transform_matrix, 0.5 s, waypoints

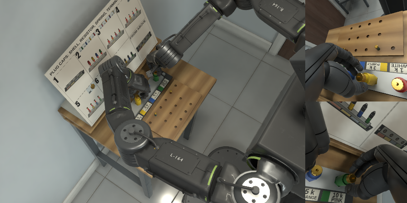R 531 -90 82, -18 7 -98, 90 -38 -19, 21, tips 12 23 105, 20 56 106, 5 56 106, -8 34 54, -18 33 47. L 531 30 82, 14 13 -98, 73 66 19, 21, tips 13 -23 105, 20 -56 106, 5 -56 106, -8 -35 53, -18 -33 48. Base. Camera 187 399 1189, 24 -32 -92, -83 -56 -2
right matrix: 0.388 0.904 -0.180 0.531 0.922 -0.382 0.069 -0.090 -0.007 -0.193 -0.981 0.082; gripper: 0.021; thumb: 0.012 0.023 0.105; index: 0.020 0.056 0.106; middle: 0.005 0.056 0.106; ring: -0.008 0.034 0.054; little: -0.018 0.033 0.047
left matrix: -0.674 0.726 0.136 0.531 0.738 0.662 0.127 0.030 0.002 0.186 -0.983 0.082; gripper: 0.021; thumb: 0.013 -0.023 0.105; index: 0.020 -0.056 0.106; middle: 0.005 -0.056 0.106; ring: -0.008 -0.035 0.053; little: -0.018 -0.033 0.048
base: 0.000 0.000 0.000

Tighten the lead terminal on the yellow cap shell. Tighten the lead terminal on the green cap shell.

right matrix: -0.039 0.987 -0.159 0.532 0.999 0.043 0.024 -0.090 0.030 -0.158 -0.987 0.083; thumb: 0.012 0.022 0.105; middle: 0.005 0.056 0.105; ring: -0.008 0.034 0.055; little: -0.017 0.032 0.050
left matrix: -0.681 0.720 0.134 0.531 0.732 0.669 0.128 0.031 0.003 0.185 -0.983 0.109; thumb: 0.014 -0.023 0.105; index: 0.020 -0.057 0.106; ring: -0.008 -0.034 0.055; little: -0.018 -0.033 0.049
